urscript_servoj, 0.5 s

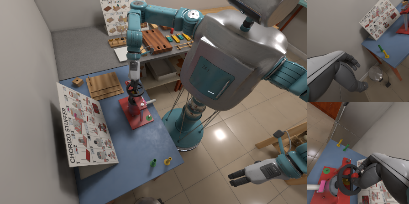R joints 77 72 -72 123 81 -57 8, 436 -244 260, 0 0 -100, 73 68 0, 5, tips 15 33 124, 16 61 125, 6 45 62. L joints 129 81 -121 119 86 -53 15, 450 332 301, 0 0 -100, -91 42 0, 52, tips 15 -13 124, 21 -80 125, 4 -80 125. Torso joints 350. Base. Camera 754 120 840, -45 -33 -83, -70 71 10
servoj([1.3466, 1.2634, -1.2588, 2.1449, 1.4152, -0.9876, 0.1324]) # right
rq_move(241) # right
set_thumb([0.015, 0.033, 0.124]) # right
set_index([0.016, 0.061, 0.125]) # right
set_middle([0.006, 0.045, 0.062]) # right
servoj([2.2552, 1.4127, -2.1180, 2.0852, 1.5040, -0.9325, 0.2698]) # left
rq_move(116) # left
set_thumb([0.015, -0.013, 0.124]) # left
set_index([0.021, -0.080, 0.125]) # left
set_middle([0.004, -0.080, 0.125]) # left
set_torso([0.350])
set_base([0.000, 0.000, 0.0000])

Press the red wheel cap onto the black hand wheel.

servoj([1.3315, 1.2634, -1.2659, 2.1429, 1.4010, -0.9714, 0.1312]) # right
rq_move(255) # right
set_thumb([0.016, 0.043, 0.120]) # right
set_index([0.017, 0.052, 0.122]) # right
rq_move(117) # left
set_index([0.021, -0.081, 0.125]) # left
set_middle([0.004, -0.081, 0.125]) # left
set_base([0.000, 0.000, 0.0001])
